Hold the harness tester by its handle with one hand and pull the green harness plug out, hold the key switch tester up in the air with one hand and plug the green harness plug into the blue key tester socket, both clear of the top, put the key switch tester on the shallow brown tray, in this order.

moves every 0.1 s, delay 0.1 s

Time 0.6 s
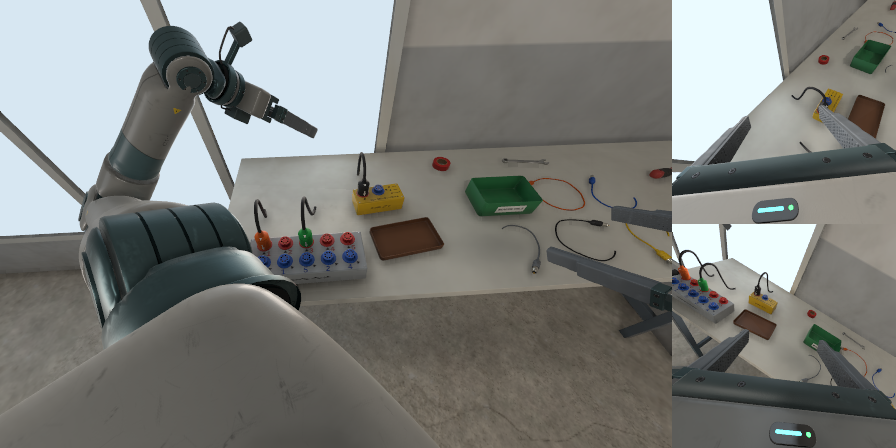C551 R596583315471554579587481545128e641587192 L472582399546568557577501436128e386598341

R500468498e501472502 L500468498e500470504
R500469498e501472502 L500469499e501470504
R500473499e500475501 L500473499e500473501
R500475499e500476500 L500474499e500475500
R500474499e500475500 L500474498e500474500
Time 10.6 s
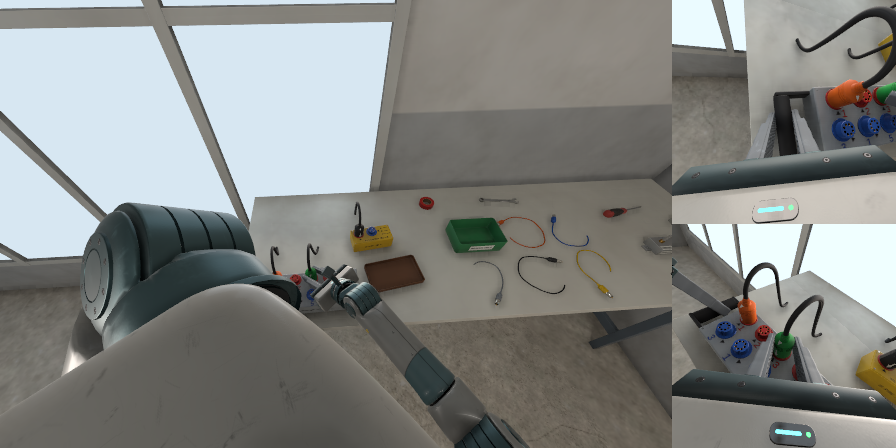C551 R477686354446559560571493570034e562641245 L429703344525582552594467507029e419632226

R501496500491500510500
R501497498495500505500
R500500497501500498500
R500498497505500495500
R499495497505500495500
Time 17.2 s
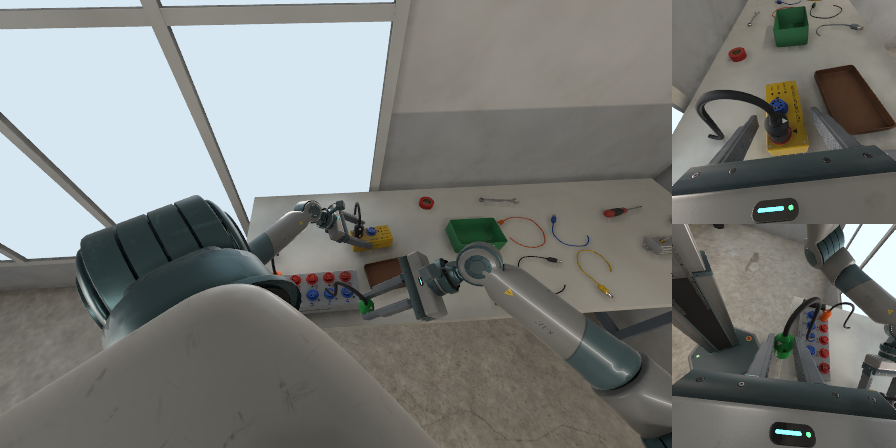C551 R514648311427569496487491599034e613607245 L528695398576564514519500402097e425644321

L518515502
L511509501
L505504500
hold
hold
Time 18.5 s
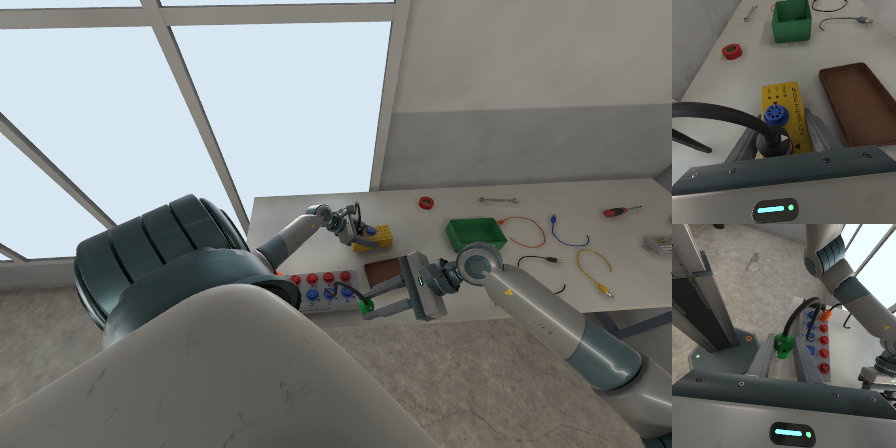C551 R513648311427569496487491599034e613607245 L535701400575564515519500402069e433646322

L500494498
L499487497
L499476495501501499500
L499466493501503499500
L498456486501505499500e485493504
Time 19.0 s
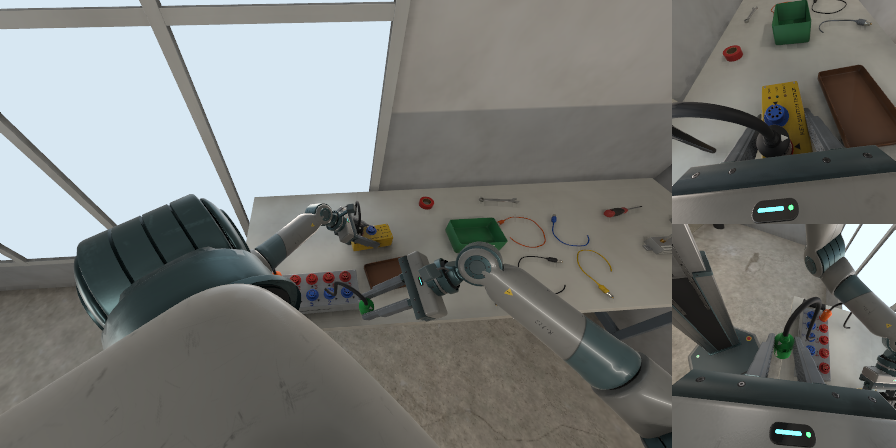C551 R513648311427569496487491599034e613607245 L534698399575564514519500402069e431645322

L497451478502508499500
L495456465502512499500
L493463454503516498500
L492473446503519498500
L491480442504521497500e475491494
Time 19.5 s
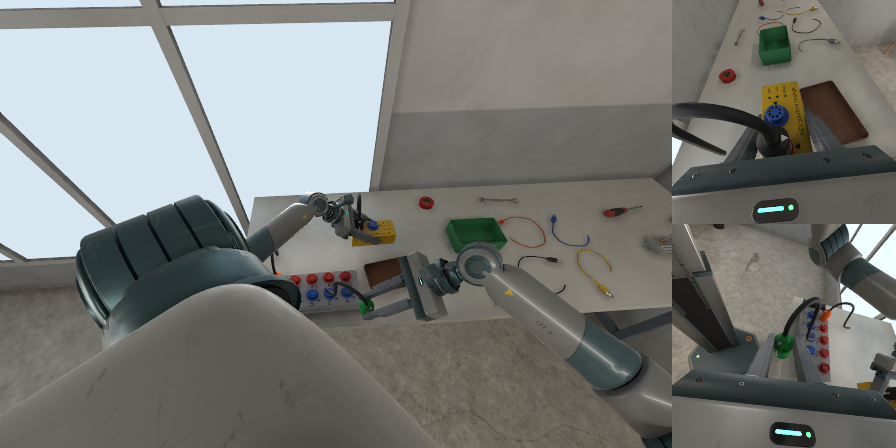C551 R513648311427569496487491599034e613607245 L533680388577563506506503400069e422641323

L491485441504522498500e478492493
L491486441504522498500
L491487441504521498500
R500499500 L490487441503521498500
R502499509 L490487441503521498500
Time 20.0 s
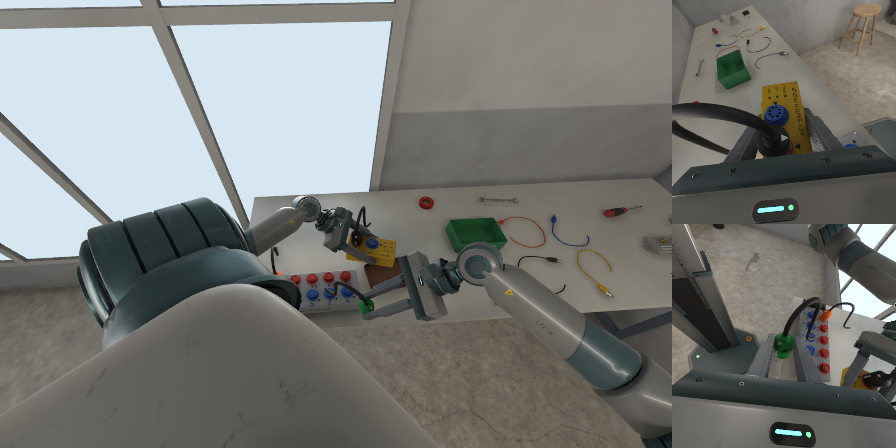C551 R514648311427569496487491599034e613607245 L529674364578561486475509404069e411637319

R503499522 L490487443503521498500
R505500536 L491490451503518498500
R507500546500500500500 L492492462502514498500
R508500552500501501500 L495495477
R508500552 L498496489500504499500
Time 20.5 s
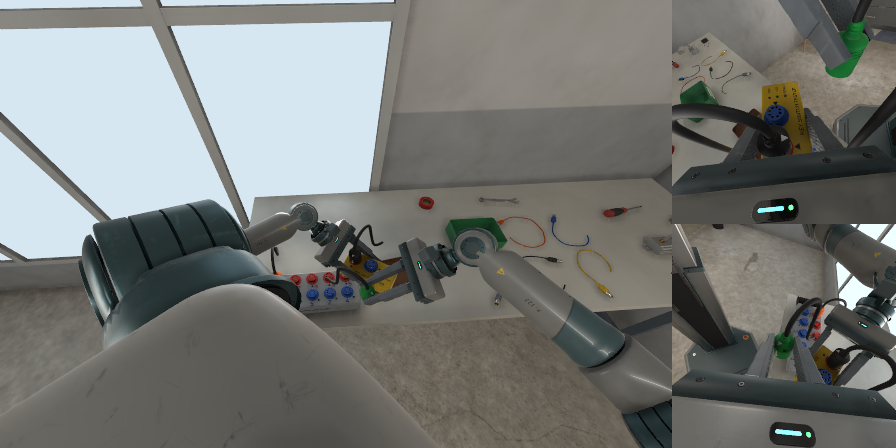C551 R515649322427568496486492599034e609605252 L525669342573561468450515415069e404633319

R506500544500501500500
R505500533
R503499519
L499498498501500500500
hold
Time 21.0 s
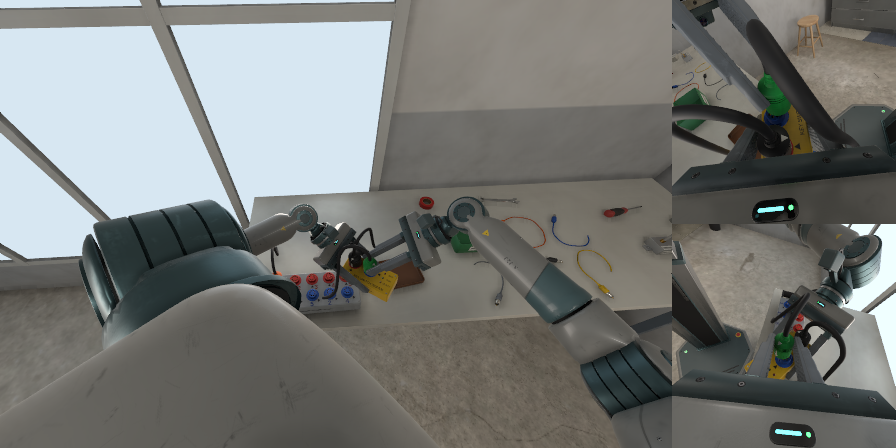C551 R518649340427568495487493599034e600601263 L525669339572560465447515417069e403633318

L500498498
hold
hold
hold
R501502500499500501500
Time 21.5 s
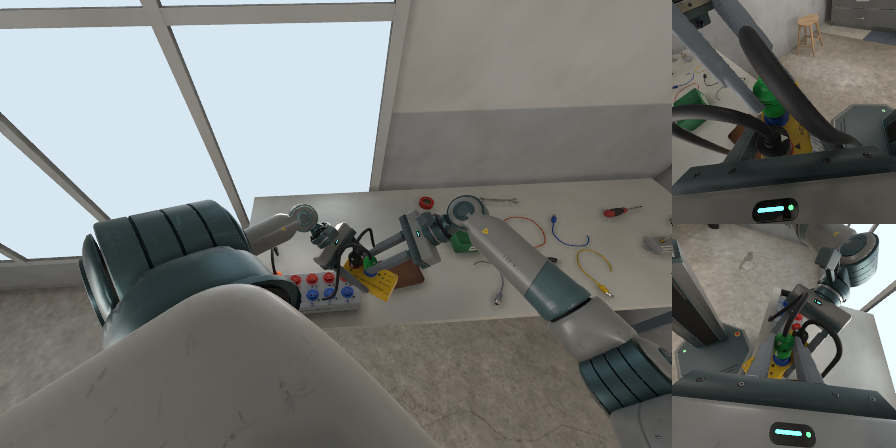C551 R518649340427568496487492599034e599601264 L524669339572560465447515417069e403633319

R502505501
R502506501
R501505500500501500500
R500504499
R500504499
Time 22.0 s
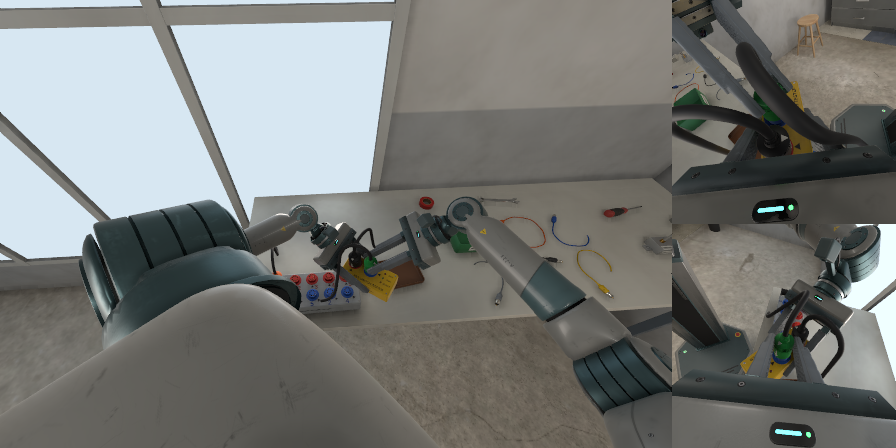C551 R519651341426567495487493599034e598602264 L525669339572560465447515417069e403633319

R500503499500498500500
R501503499500497500500
R500502499500501500500
R500502499501505500500
R500503499501504500500
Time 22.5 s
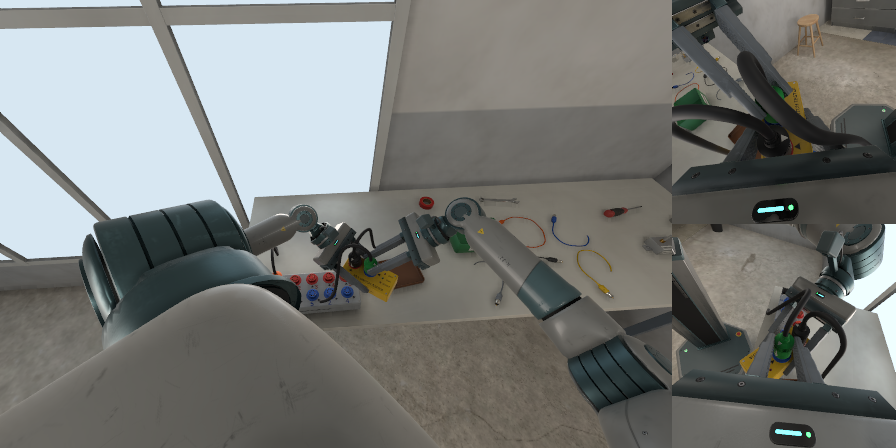C551 R519653341426567494487494599034e597602265 L525669339572560465447515417069e403633318

R501503498500500500500
hold
hold
hold
hold
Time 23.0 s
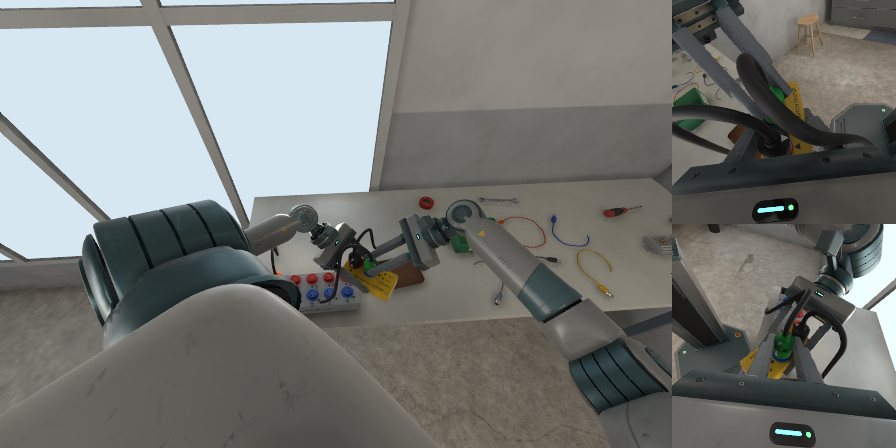C551 R519654341426567495487494599034e597603264 L525669339572560465447515417069e404633318

hold
R501507499498501499500
R501511500496501499500
R501512500
R501511500499501499500
R501509499506500498500
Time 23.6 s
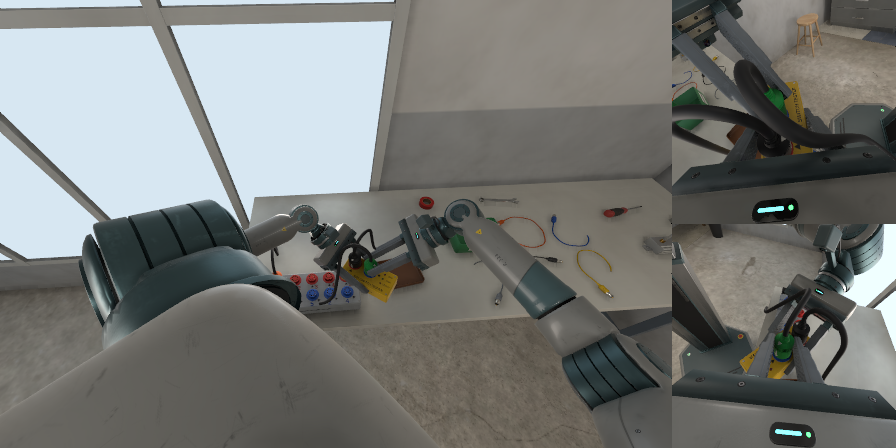C551 R519655342425566492487497599034e595603266 L524670339571561465446514417069e404633319

R501509498511500496500
R501509497510500496500
R501509498505501497500
R501509500497501499500
R501510502491502500500
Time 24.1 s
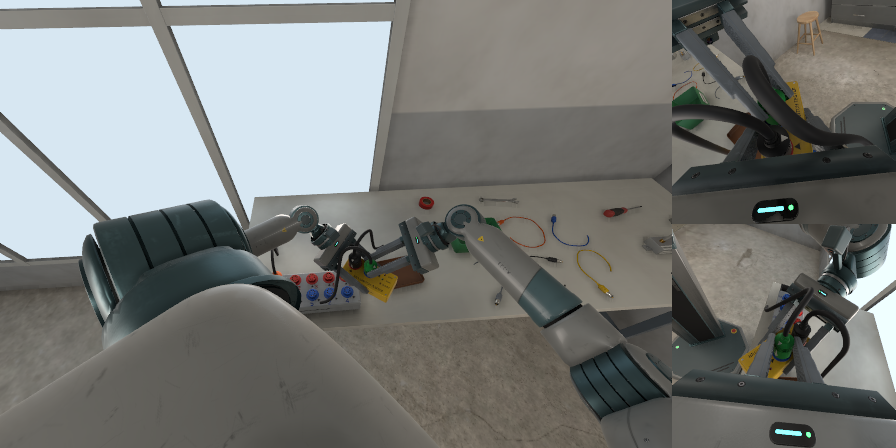C551 R519656342426567497486489598034e598604263 L524671339571561465446515417069e404633319

R501510502492502500500
R501510500
R502511498504501497500
R501510497509501496500
R501510497508501496500
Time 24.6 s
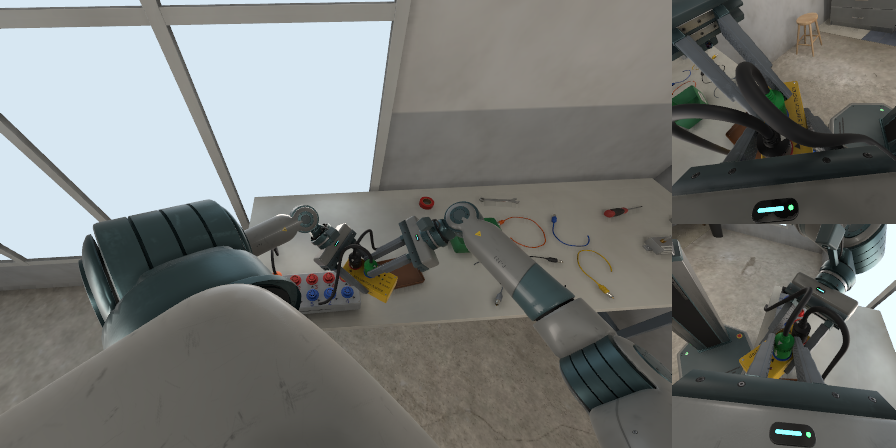C551 R520657342425566494487495599034e595604265 L524671339571561465446514417069e404633318

hold
R500509500501501497500
R500508501499501498500
R500502500498501498500
R500495498
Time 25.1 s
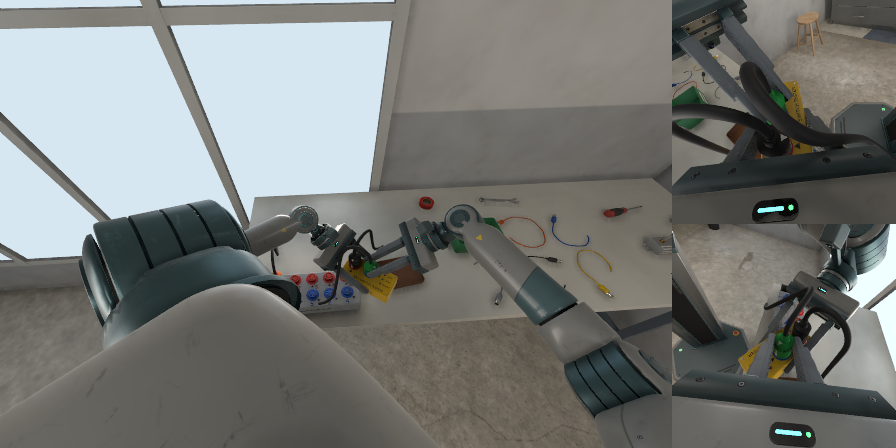C551 R520657342426567495487492599033e596605264 L524671339571561465447515417069e404633318

R499492497
R498491497500501499500
R498492498
hold
hold
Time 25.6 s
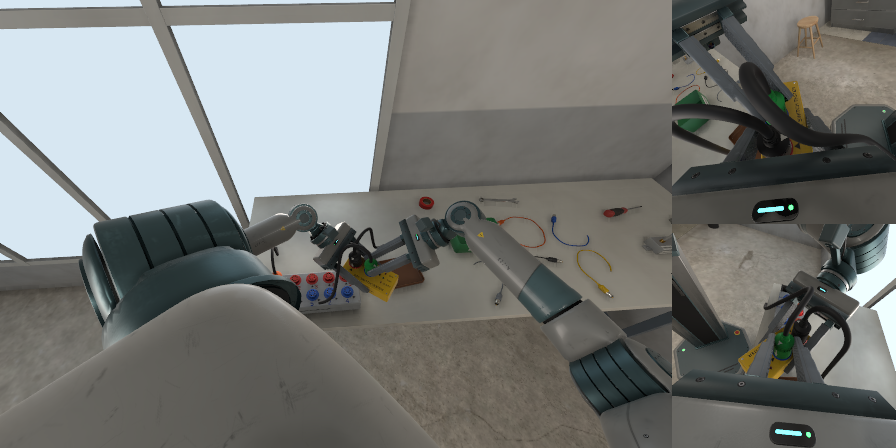C551 R520655342427568495487493599033e597603264 L525668339572559465446516417069e403633319

hold
hold
R499496498500500501510
hold
R502496498
R514487499
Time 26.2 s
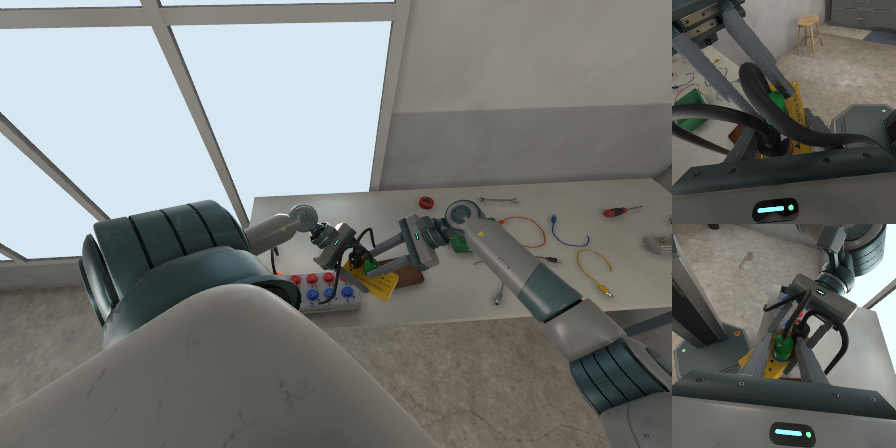C551 R519654342426568495487493599043e597603264 L525669339572560465447515417069e403633319

R527474499
R536465495
R536463487 L500498499500499500500
R532464476 L505500503499495501500
R526467469 L512501509499490501500e511511493
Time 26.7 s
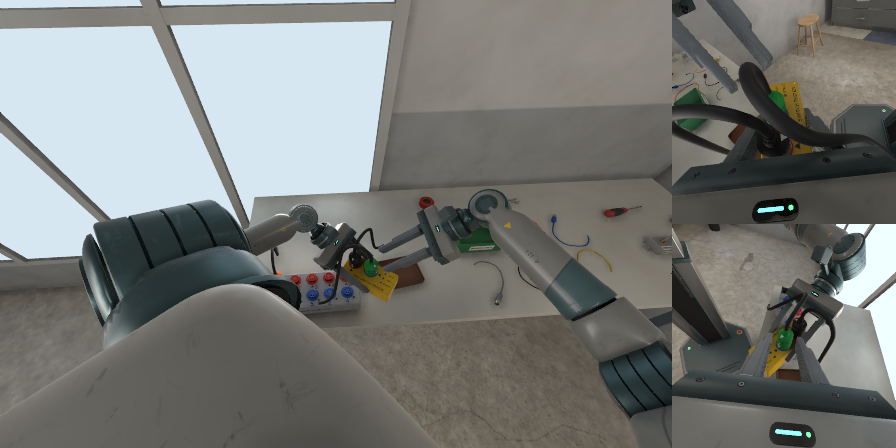C551 R530644340426568496488493599043e605597262 L525669339572560465447515417069e403633318

R517477475 L519503516498485501500
L525505521497480501500
L527506524496478502500
R499499498 L527507525496477502500
L527507525497477502500
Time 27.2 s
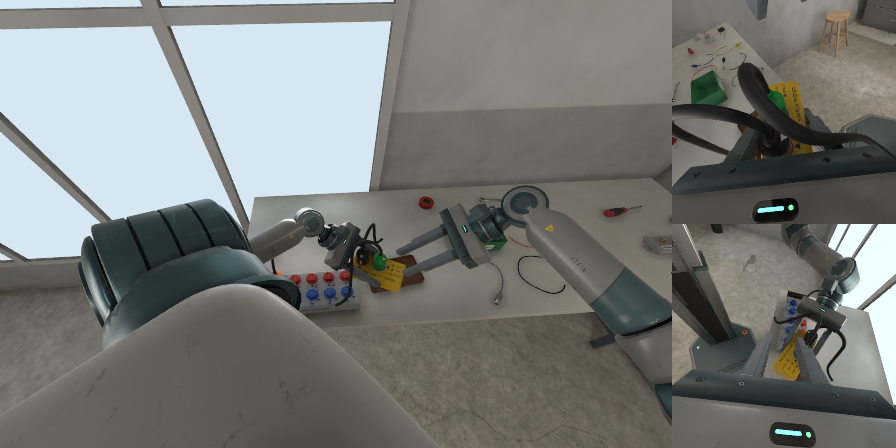C551 R537635333426568496488493599043e614594255 L533671347577561480467510406069e410639314

L527508523497477502500
L527509523497477502500e541525478
L526514523496477502500e545524475
L525524523496478502500
L523534521497480502500
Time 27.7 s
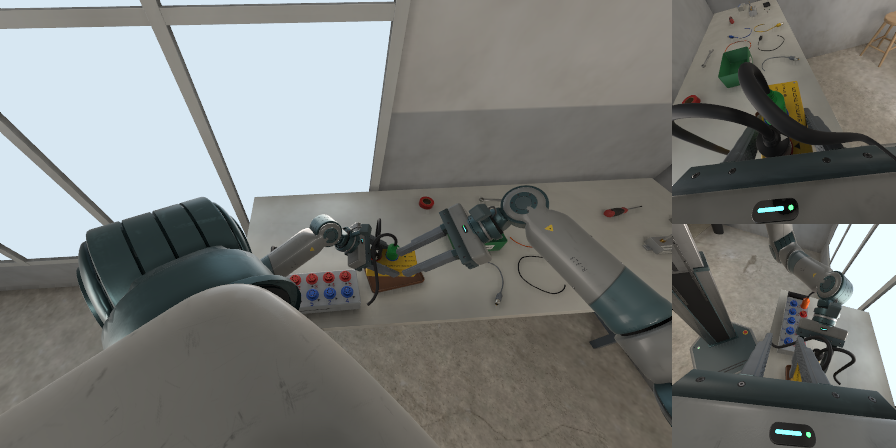C551 R537635333426567495487493599043e614594255 L545676358578563503501504400069e425649305

L516538515498484502500
L510533508499490501500
L504521503500495501500
hold
L499501499
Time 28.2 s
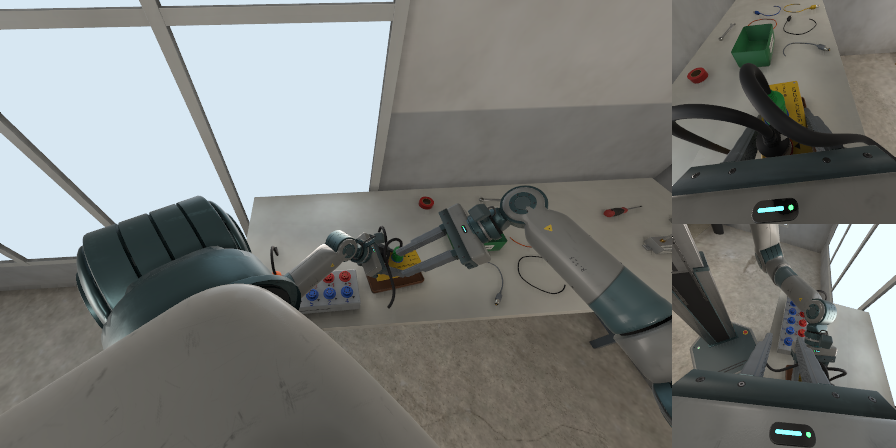C551 R536635333426567495487493599043e613594255 L552691365575565517522500402069e438655297

hold
hold
hold
hold
hold
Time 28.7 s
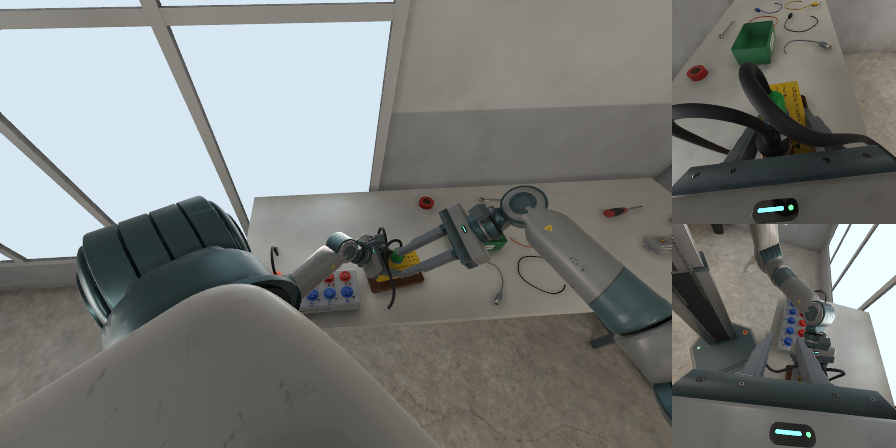C551 R537635333426567495487493599043e613594255 L552692365574565517522500403069e438655296

hold
R500499498
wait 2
L500505498
L500513498
L500517497
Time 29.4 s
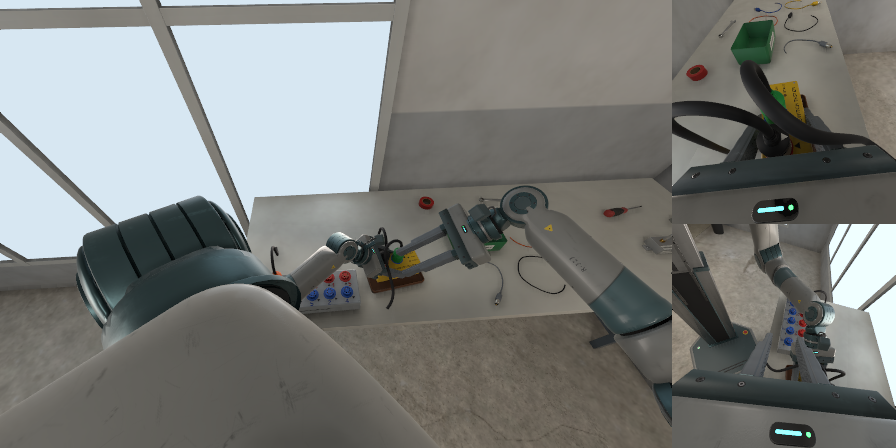C551 R537635333426567495487493599043e613594255 L552693365574565517522500403070e438655296

L499516498
L499512498
L499509499
hold
L500501499
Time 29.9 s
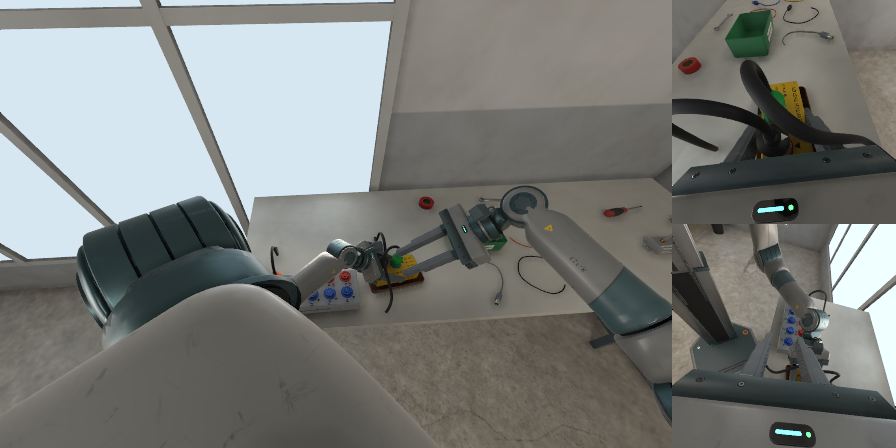C551 R537635333426567495487493599043e613594255 L552700364574565517522500403070e438655296

L499500498500500500500
R500499498
hold
L500500499500500501510
L500500499500500501508
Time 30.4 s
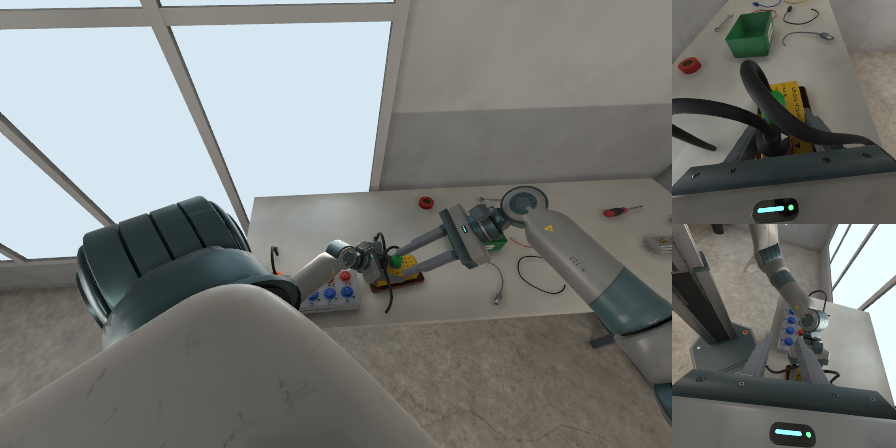C551 R537635333426567495487493599043e613594255 L552700365575564517522500403071e438655296

hold
hold
L499498498
L495495497
L488490496
L478481494
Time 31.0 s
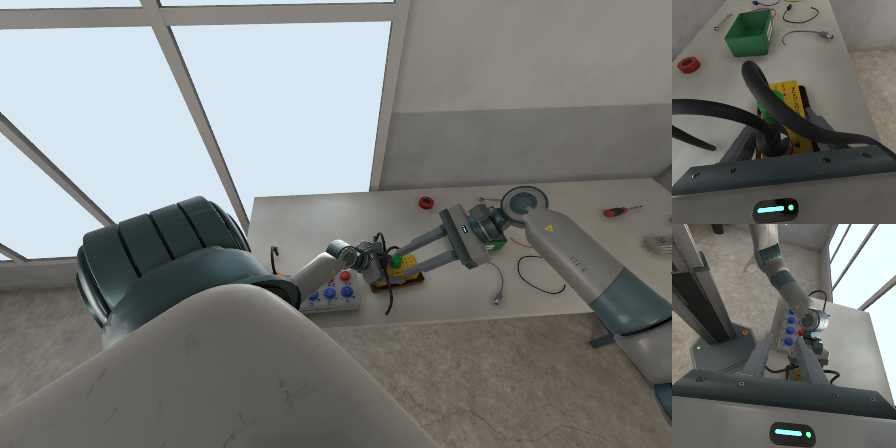C551 R537635333426567495487493599043e613594255 L551700364574564517522500402077e438655296

L468475492
L456472490e460489490
L447473492e453485491
L443478500
L443483513
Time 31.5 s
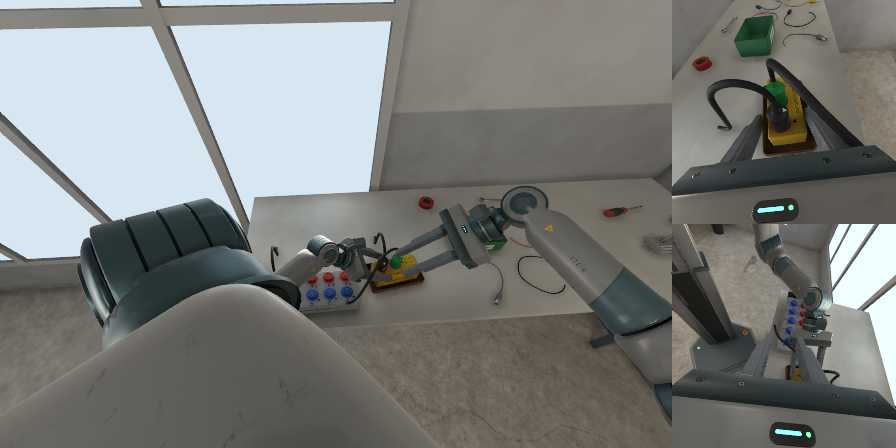C551 R537635333426567495487493599043e613594255 L536690362574565517523500403077e424651292

L448489528
L454492538
L463495538
L473496531
L484497517
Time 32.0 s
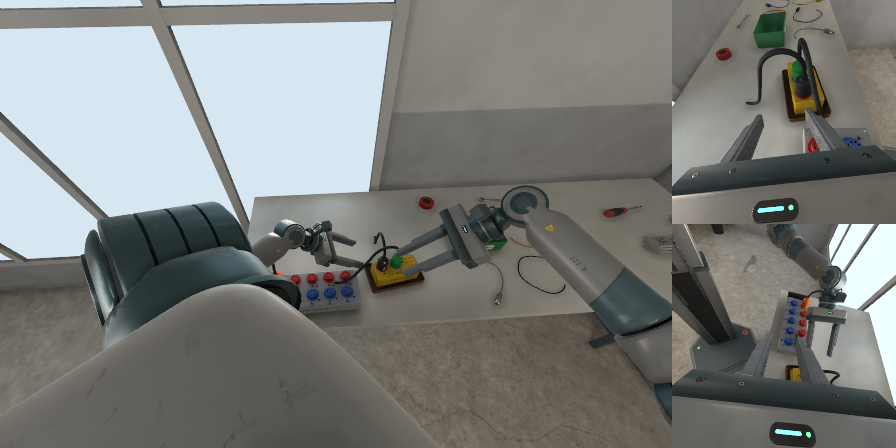C551 R537635333426567495487493599043e614594255 L515686373574565517522500402078e406641300

L493497507
hold
hold
L500499499
hold
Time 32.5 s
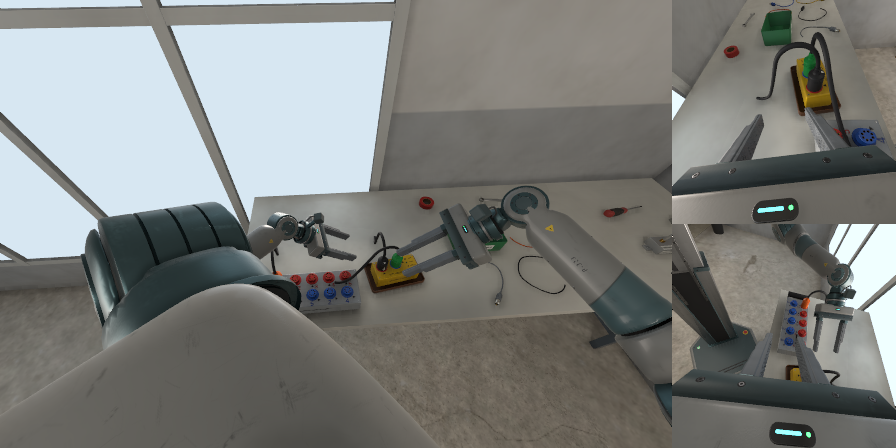C551 R537635333426567495487493599043e614594255 L511685378574565517522500403078e403638303

hold
L500499498
hold
L500500498
hold
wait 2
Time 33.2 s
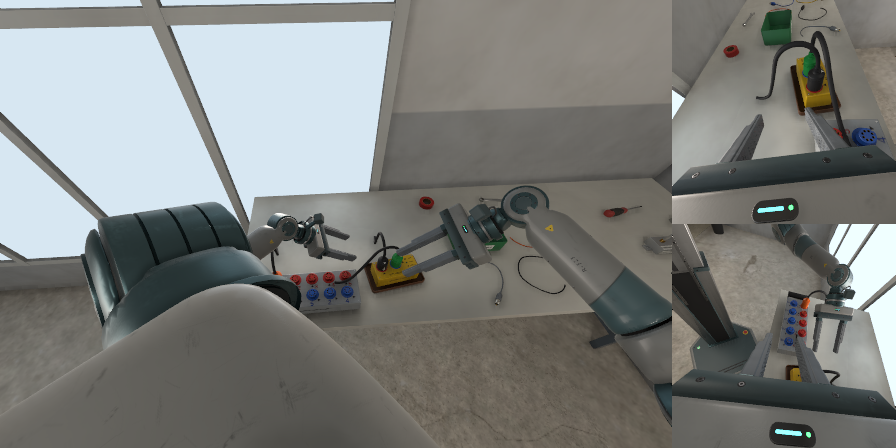C551 R537635333426567495487493599043e614594255 L511685378574565517522500403078e404639303

hold
hold
hold
hold
hold
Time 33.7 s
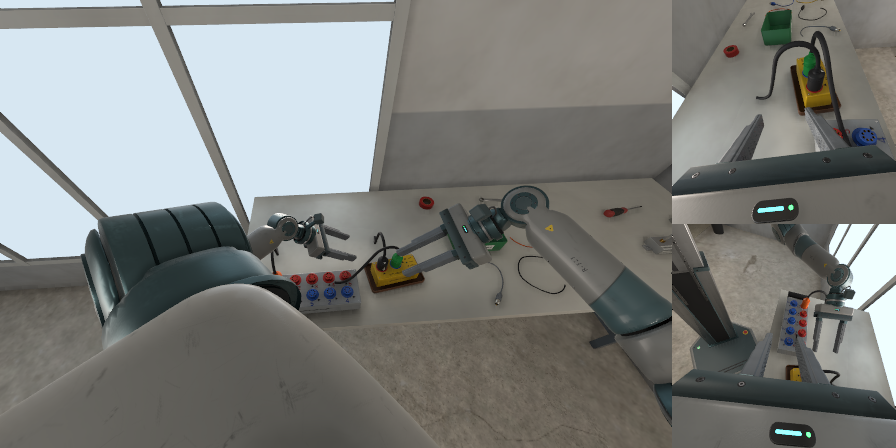C551 R537635333426567495487493599043e614594255 L511685378574565517522500403078e404639303

hold
hold
hold
hold
hold
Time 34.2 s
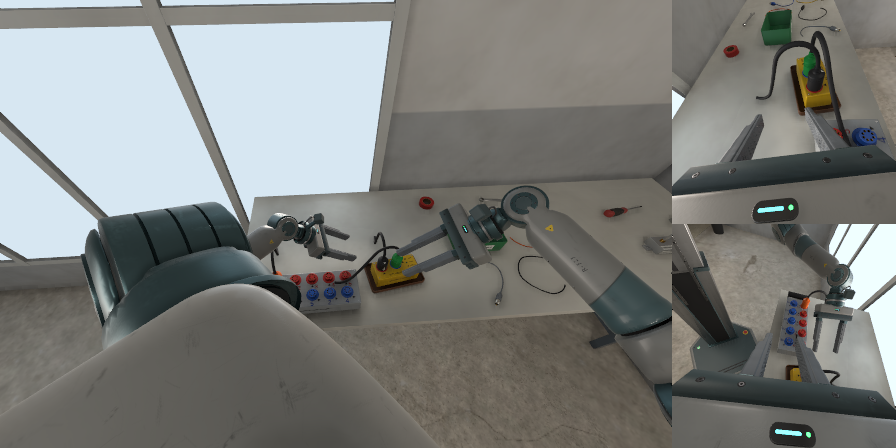C551 R537635333426567495487493599043e614594255 L511685378574565517522500403078e404639303

done
